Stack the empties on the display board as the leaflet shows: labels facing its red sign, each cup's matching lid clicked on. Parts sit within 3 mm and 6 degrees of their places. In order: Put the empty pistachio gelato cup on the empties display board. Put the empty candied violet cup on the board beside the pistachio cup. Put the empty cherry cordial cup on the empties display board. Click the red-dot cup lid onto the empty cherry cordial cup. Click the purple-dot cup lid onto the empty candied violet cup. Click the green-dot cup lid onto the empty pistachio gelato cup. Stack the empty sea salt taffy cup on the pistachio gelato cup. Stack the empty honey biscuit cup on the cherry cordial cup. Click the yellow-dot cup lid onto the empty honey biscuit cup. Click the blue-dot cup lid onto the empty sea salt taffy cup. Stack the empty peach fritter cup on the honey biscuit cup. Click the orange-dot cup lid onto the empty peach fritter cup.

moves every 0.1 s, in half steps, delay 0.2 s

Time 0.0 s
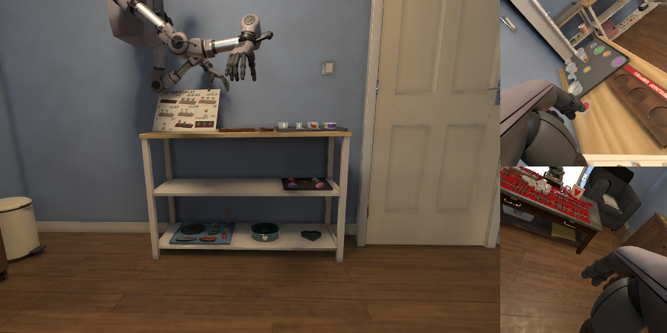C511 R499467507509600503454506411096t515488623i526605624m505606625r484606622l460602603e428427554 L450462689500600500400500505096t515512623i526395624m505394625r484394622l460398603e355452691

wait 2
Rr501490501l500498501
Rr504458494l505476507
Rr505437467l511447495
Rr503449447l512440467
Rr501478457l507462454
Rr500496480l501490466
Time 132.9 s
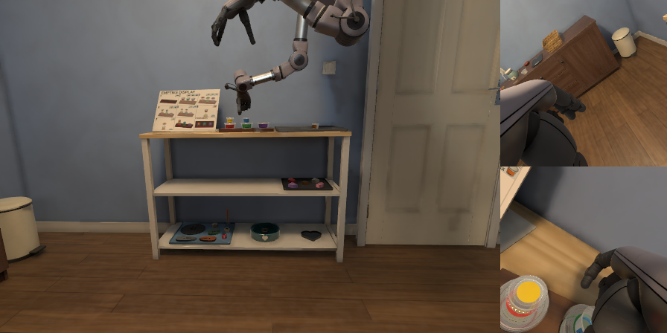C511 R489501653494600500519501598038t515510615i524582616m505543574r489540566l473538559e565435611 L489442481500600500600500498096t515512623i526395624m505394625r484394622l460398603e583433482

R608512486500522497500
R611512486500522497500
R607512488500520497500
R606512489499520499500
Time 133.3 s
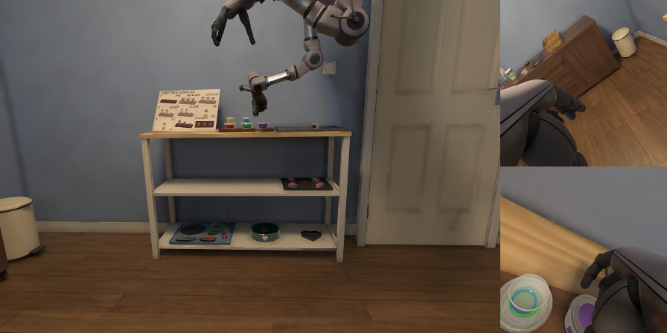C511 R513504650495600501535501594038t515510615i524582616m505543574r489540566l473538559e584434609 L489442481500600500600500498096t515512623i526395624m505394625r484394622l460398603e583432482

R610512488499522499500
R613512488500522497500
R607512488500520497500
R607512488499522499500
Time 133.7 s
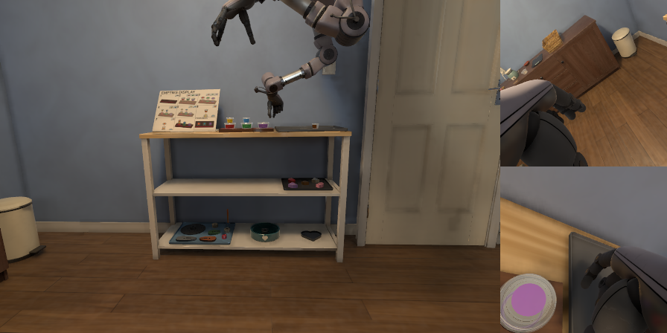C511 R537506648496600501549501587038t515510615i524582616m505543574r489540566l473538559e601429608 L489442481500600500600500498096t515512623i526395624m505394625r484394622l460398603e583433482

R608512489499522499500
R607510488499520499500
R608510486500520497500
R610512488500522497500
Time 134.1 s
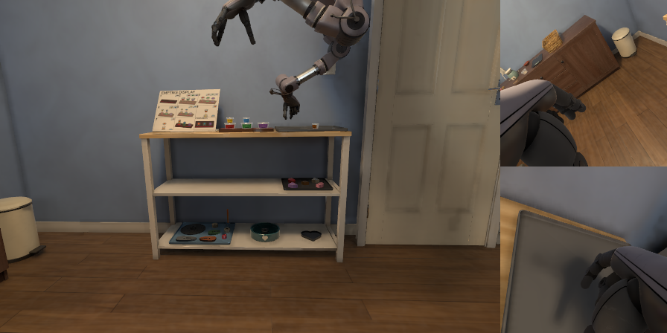C511 R560509645497600501563501578038t515510615i524582616m505543574r489540566l473538559e615422607 L489442481500600500600500498096t515512623i526395624m505394625r484394622l460398603e583433482

R607512488499522499500
R606510489499520499500
R610510488499520499500
R610510488499522499500
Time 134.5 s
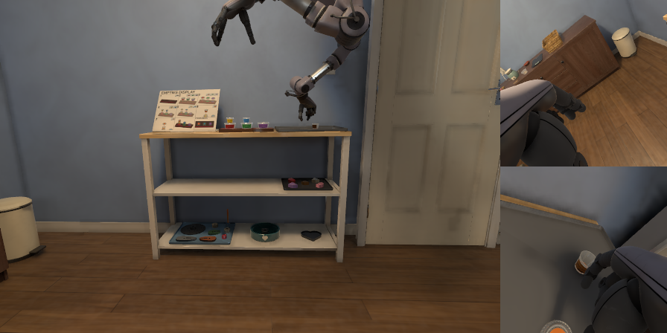C511 R584511642498600501574501567038t515510615i524582616m505543574r489540566l473538559e627413606 L489442481500600500600500498096t515512623i526395624m505394625r484394622l460398603e583433482

R608512489499522499500
R607514488499520499500
R591516490500518500500
R568518493500514500500
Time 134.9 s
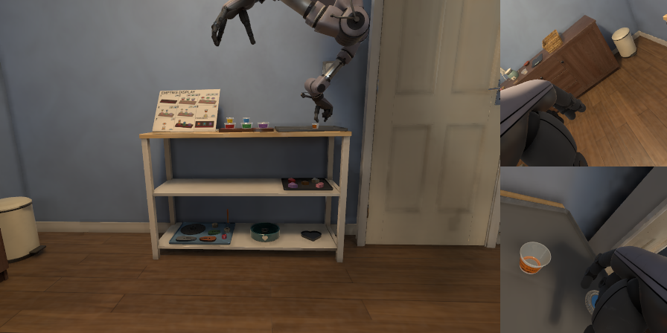C511 R607514640499600500584501554038t515510615i524582616m505543574r489540566l473538559e635404607 L489442481500600500600500498096t515512623i526395624m505394625r484394622l460398603e583433482

R541516496499508499500
hold
hold
hold
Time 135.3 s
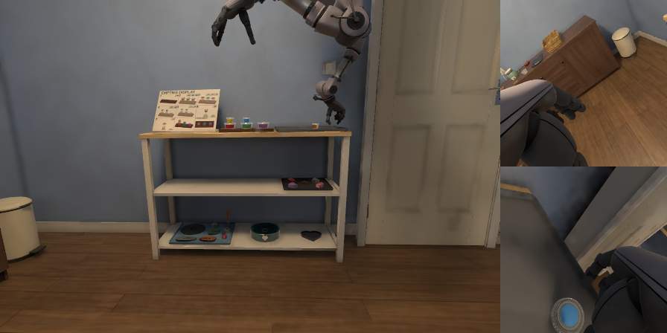C511 R623517638499600500589501545038t515510615i524582616m505543574r489540566l473538559e638400607 L489442481500600500600500498096t515512623i526395624m505394625r484394622l460398603e583433483

hold
R500502500t501503496i500497496
R499506501t501505499i500494499
R499508501t500501499i500499499
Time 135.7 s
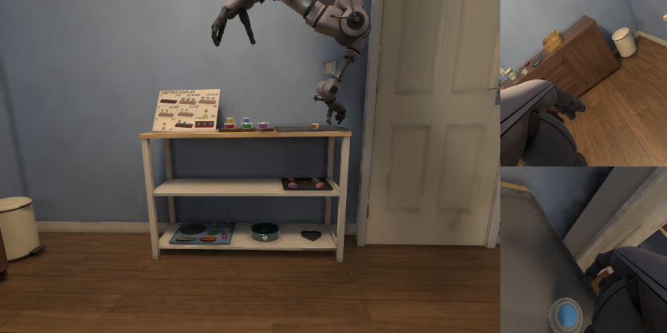C511 R623517638500600500589500545038t515510615i524582616m505543574r489540566l473538559e638400607 L489442481500600500600500498096t515512623i526395624m505394625r484394622l460398603e583433483

R499510501t500502500i500498500
R500510500t500509498i499492497m500500498r500500498l500500498
R500510500t500501500i500500499m500500501r500499500l500500501
R500514500t500505499i500495499m500500499r500500499l500500499
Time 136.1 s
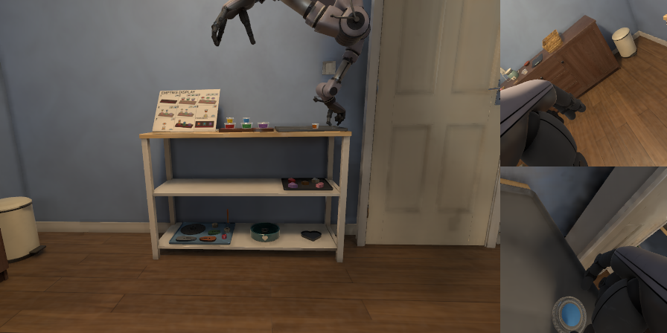C511 R623519638500600500589500545032t516514613i524578614m505543574r489540566l473538559e637402607 L489442481500600500600500498096t515512623i526395624m505394625r484394622l460398603e583433483

R500516500t500495499i501506500m500500501r500500501l500500501
R499520499
R501522499501500499500t500495499r500500501
R500518500
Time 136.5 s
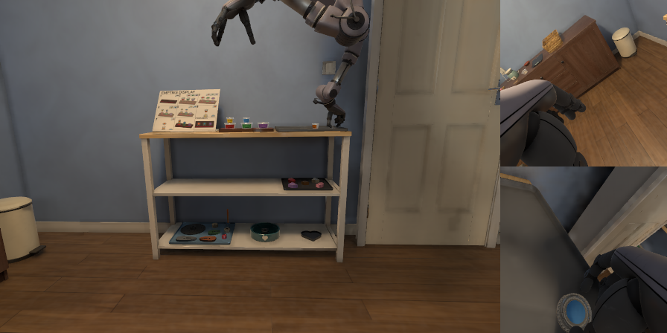C511 R623522638500600500589501545028t516517612i524577613m505543573r489540565l473538559e635404607 L489442481500600500600500498096t515512623i526395624m505394625r484394622l460398603e583433483

R499512501
hold
hold
Rt500502498i500498498
Rt500505498i500495498
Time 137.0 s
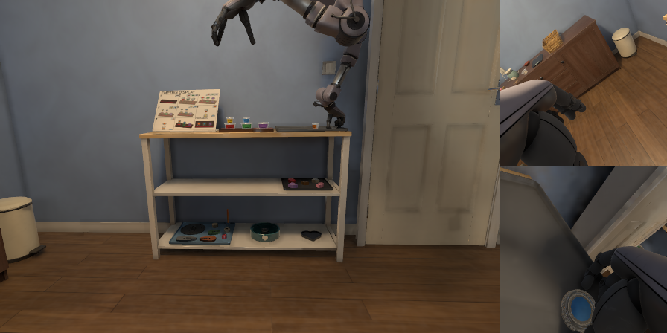C511 R623525638500600500589500545033t515513611i524579612m505543574r489540566l473538559e633406607 L489442481500600500600500498096t515512623i526395624m505394625r484394622l460398603e583432483

Rt500505498
Rt500505499i500496499
Ri499494498
Rt500504499m500500499r500500499l500500499
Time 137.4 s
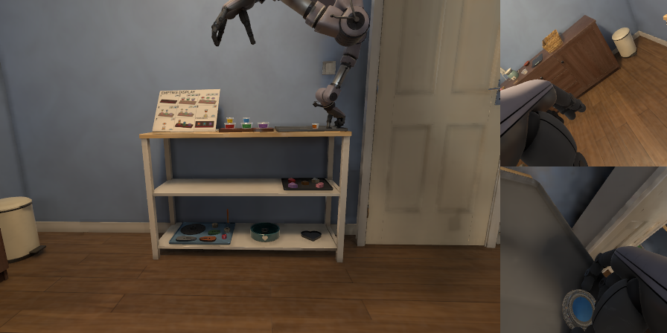C511 R623526638500600500589500545028t515517609i524575610m505543574r489540566l473538559e633407607 L489442481500600500600500498096t515512623i526395624m505394625r484394622l460398603e583433483

Ri500494499m500500498r500500498l500500498
Rt501505499
Rm500500498r500500498
Rt501506499i499494498l500500499
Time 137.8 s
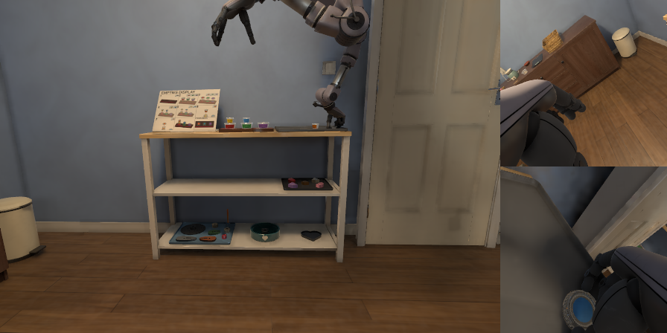C511 R623526638500600500589500545027t515517608i523574610m505543572r489540564l473538558e633407607 L489442481500600500600500498096t515512623i526395624m505394625r484394622l460398603e583433483

R501498499t501507499i499492498m500500498r500501498
R501496499
R497492500t501509498i499491497l500501499
R483474504500496500500
R465456506500488500500t501511498i499490497m500500499r500500499l500501499
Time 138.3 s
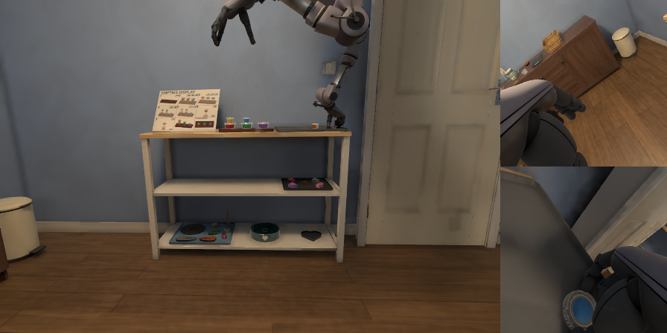C511 R623525638500600500589500545027t515517609i523574610m505543570r489541562l473538557e633406607 L489442481500600500600500498096t515512623i526395624m505394625r484394622l460398603e583433483

R434454508500482500500i499489496m500501498r500500498l500500498
R406466510500478500500t502512498m500500497r500500497l500500498
R389474514500474500500t502513497i499488495m500500497
R389480514500474500500i499487495m500500498
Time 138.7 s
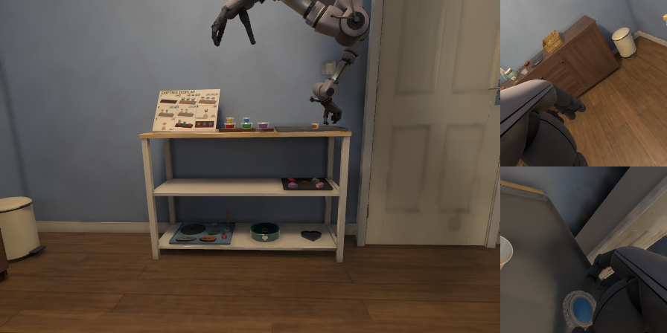C511 R615518639500600500585500552026t514517609i523574610m505544569r488541561l473539555e635404607 L489442481500600500600500498096t515512623i526395624m505394625r484394622l460398603e583433483

R389482514501474501500t502514496
R389482514501474501500t503515496i499486494
R389480514500474500500m500501499r500501499l500501499
R386480514500474500500t503514497i499487495m500501498r500501498l500501498
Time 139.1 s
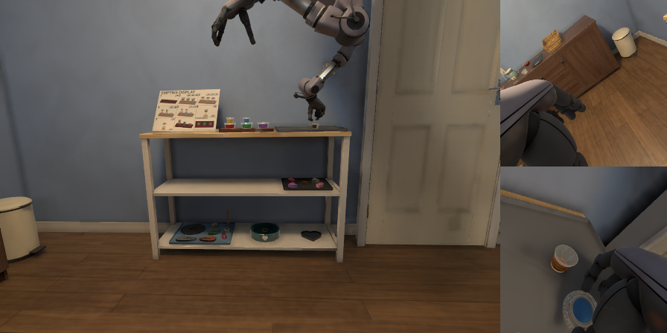C511 R594513642500600500576500565026t514517609i523574610m505544566r488541559l473539554e629410606 L489442481500600500600500498096t515512623i526395624m505394625r484394622l460398603e583433483

R389482514500474500500t502512497i499488495m500501498
R389482514501474501500m500500498r500501498l500501498
R389480514501476501500
R390480512500476500500
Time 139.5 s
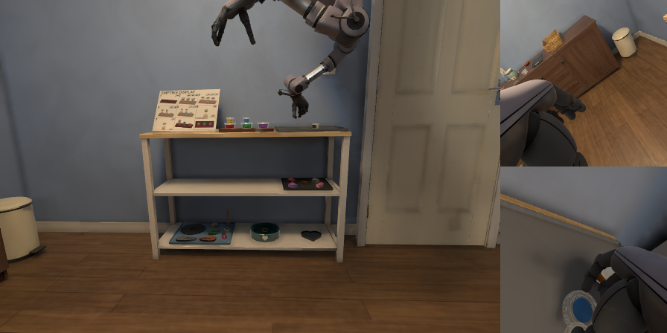C511 R568508645500600500560500580027t515517609i523574610m505545564r488542557l472540552e620418607 L489442481500600500600500498096t515512623i526395624m505394625r484394622l460398603e583433483

R392482514500474500500
R392482514500474500500
R389480514500474500500
R389480514501474501500
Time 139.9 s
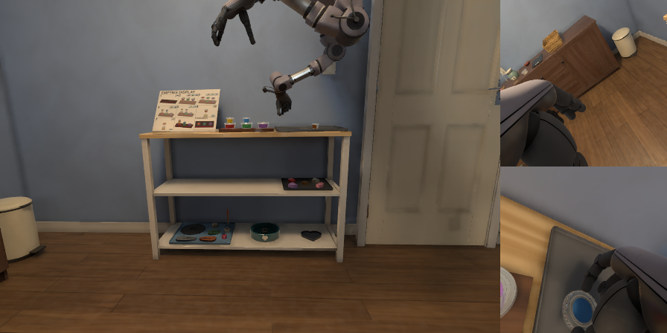C511 R544504648500600500543499590027t515517609i523574610m505545563r488543556l472540551e607426608 L489442481500600500600500498096t515512623i526395624m505394625r484394622l460398603e583433483

R392482514501474501500
R389482514499474501500
R389484514499476501500
R397490513501478501500t502514496i499487495
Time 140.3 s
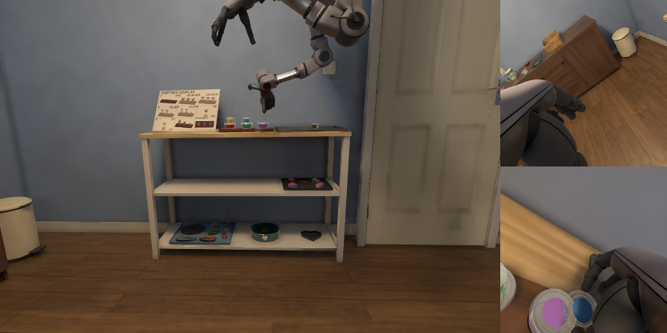C511 R520500651500600501525499597027t515517609i523574610m505545563r488543556l472540551e591432610 L489442481500600500600500498096t515512623i526395624m505394625r484394622l460398603e583433483

R420504509501480501500t503516496i499484494
R447514506500486500500t503519494i499482492
R473514503t503521494i499480491
Rt503520494i499481492
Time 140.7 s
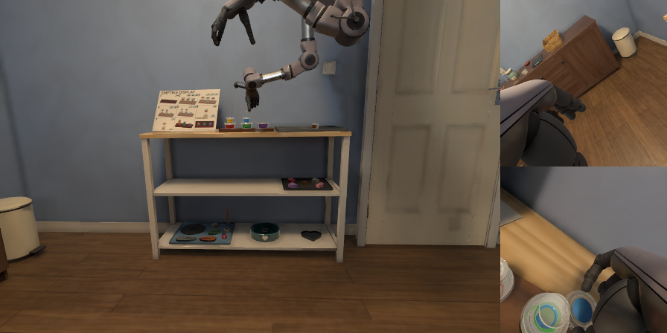C511 R498498654500600501508499600027t515517609i523574610m505545563r488543556l472540551e575435612 L489441481500600500600500498096t515512623i526395624m505394625r484394622l460398603e583433483

Rt502515496i499485494m500501499r500501499l500500499
Rt502512496i499488495
hold
hold
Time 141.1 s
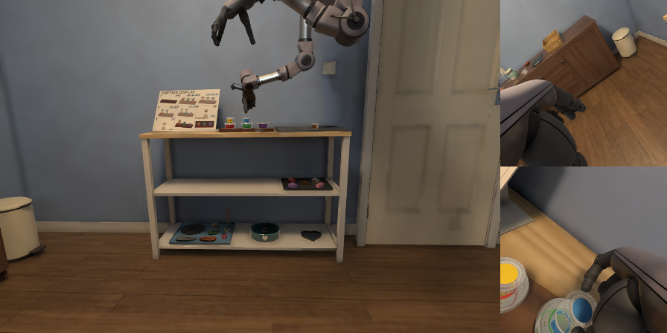C511 R495500654500600501506499600027t515517609i523574610m505545563r488543556l472540551e572435613 L489442481500600500600500498096t515512623i526395624m505394625r484394622l460398603e583433483

R500512500497498500500
R499526501494498498500
R500526503
R500518500
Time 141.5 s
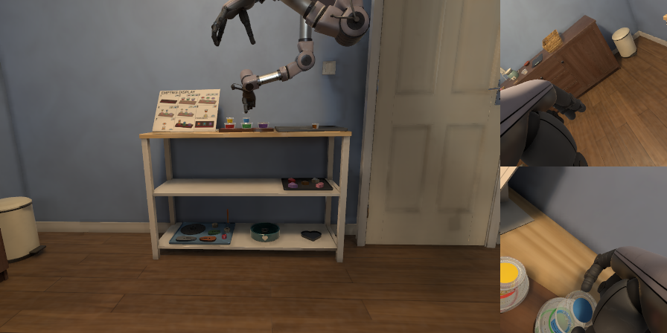C511 R495501654500600500505500600027t515517609i523574610m505546562r488544555l472540550e572435613 L489442481500600500600500498096t515512623i526395624m505394625r484394622l460398603e583433483

R501512499
hold
hold
hold
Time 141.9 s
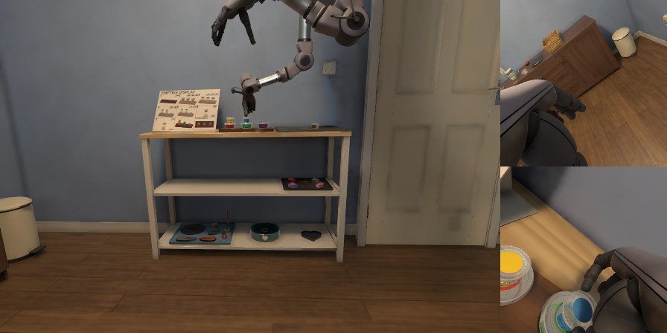C511 R495506654501600498505502600027t515517609i523574610m505546562r488544555l472540550e570435613 L489442481500600500600500498096t515512623i526395624m505394625r484394622l460398603e583433483

R499500501
R499500501503500500500
R499500501
hold
hold
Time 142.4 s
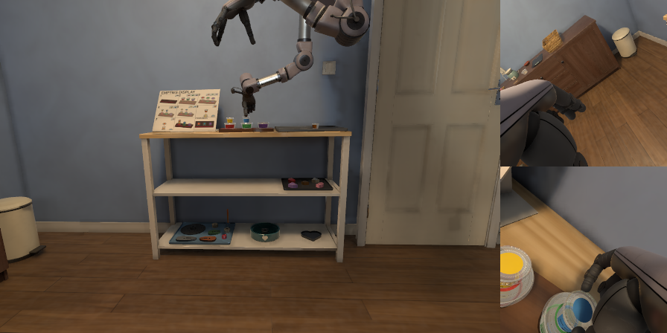C511 R495506654501600499505501600027t515517609i523574610m505546562r488544555l472540550e570435613 L489442481500600500600500498096t515512623i526395624m505394625r484394622l460398603e583433483

R500502500
R500506500
R500508500
R500506500
hold
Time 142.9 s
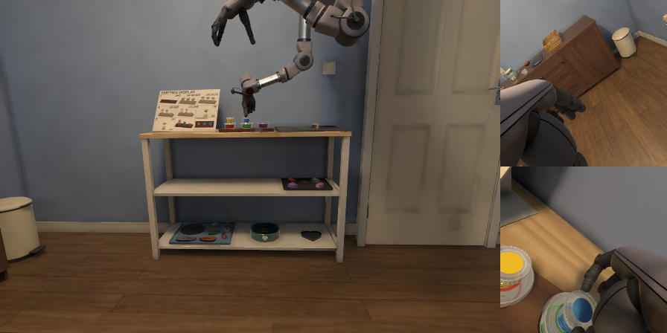C511 R495506654501600499505501600027t515517609i523574610m505546562r488544555l472540550e570435613 L489442481500600500600500498096t515512623i526395624m505394625r484394622l460398603e583433483

hold
hold
R504506498
R505512497
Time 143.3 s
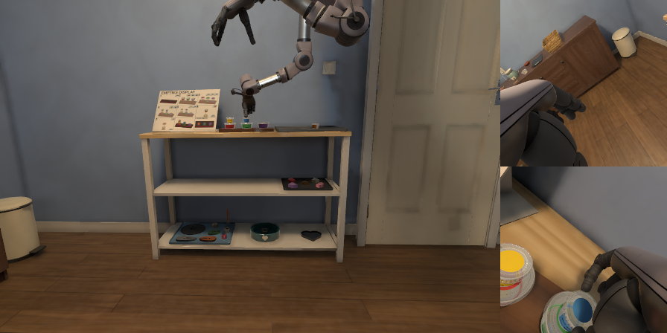C511 R495507655501600499505501600027t515517609i523574610m505546562r488544555l472540550e570435613 L489442481500600500600500498096t515512623i526395624m505394625r484394622l460398603e583433483

R508516497
R510518495t503515497i499485495r500499501l500500501
R510518495t503517497i498483494
R508516497t503519496i498481493
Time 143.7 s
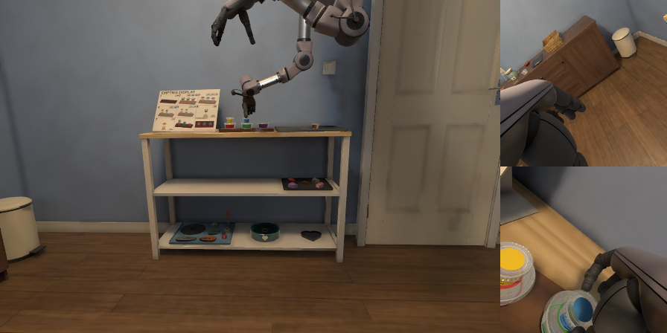C511 R495508654501600500505500600028t515517608i523574609m505546562r488544555l472540550e570435613 L489442481500600500600500498096t515512623i526395624m505394625r484394622l460398603e583432483

R505508497t503522495i498479491
R501502499t503524494i498477490
R500498500t504525493i498476489
R499496501500502500500t504526492
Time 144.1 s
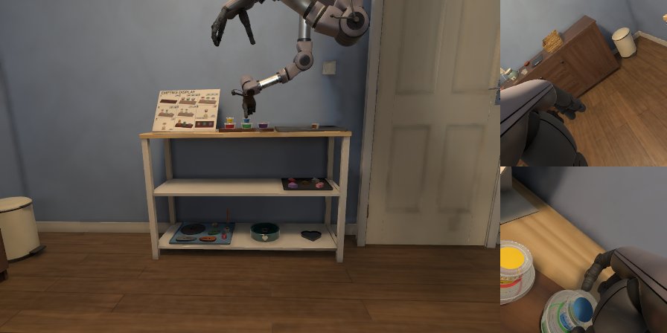C511 R495508654501600500505500600028t515517608i523574609m505546562r488543556l472540551e570435613 L489442481500600500600500498096t515512623i526395624m505394625r484394622l460398603e583432483

R499498501500508500500
R500498503501514499500t504522493i498481492r500500499l500500499
R501498501501510499500t504517495i499485495m500500499r500501499
R500500500500504500500t504513496i499488496
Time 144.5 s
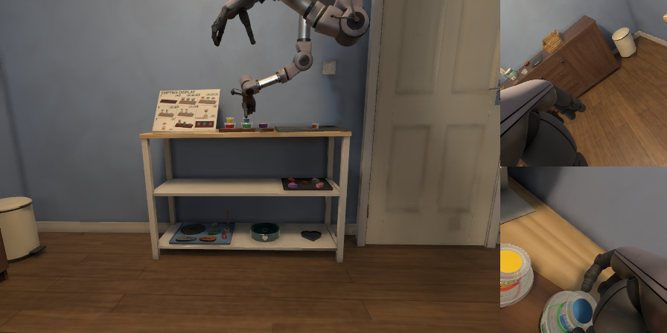C511 R495507655501600499509500600028t514517610i523573610m505546562r488543556l472540551e569435613 L489442481500600500600500498096t515512623i526395624m505394625r484394622l460398603e583433483

Rt503513496
R500500500m500500501
hold
hold
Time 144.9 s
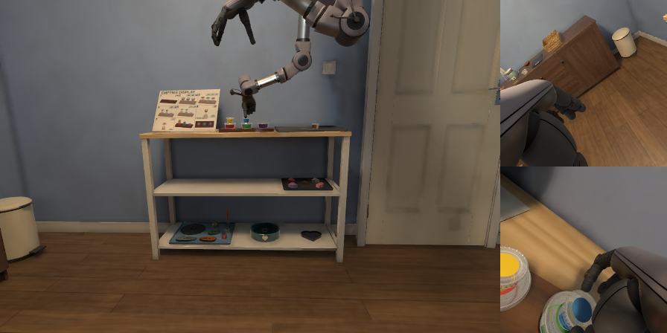C511 R495507655501600500512500599028t516517609i523574610m505546562r488544555l472540550e568435613 L489442481500600500600500498096t515512623i526395624m505394625r484394622l460398603e583433483

hold
R501500501
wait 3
Rt500506499i499493498
Rt500500501i500499500
Rt500499500i500501500
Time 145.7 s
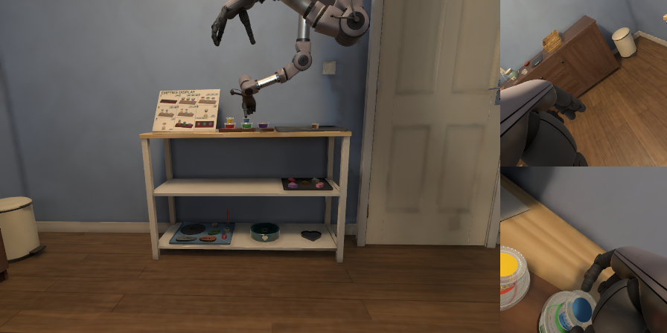C511 R495507655501600500512500599028t516517609i523574610m505546562r488544555l472540550e568435613 L489442481500600500600500498096t515512623i526395624m505394625r484394622l460398603e583433483

hold
R501500499t500499499i500502500
Rt500498500i500502500
Rt500495503i500505503m500500501r500499501l500500501
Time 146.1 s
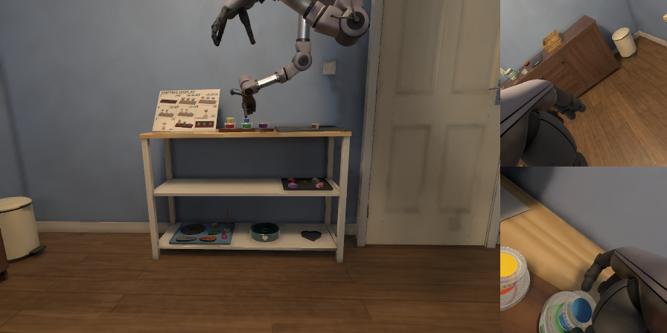C511 R495507655501600500512500599029t516516609i523575610m505546562r488544555l472540550e568435613 L489442481500600500600500498096t515512623i526395624m505394625r484394622l460398603e583433483

Rt500494506i500507506m500499505r500498505l500499504
Rt500496504m500499506r500497506l501498506
Rt500499503m500500506r500498507l501498506
Rm500500506r500499505l500499504
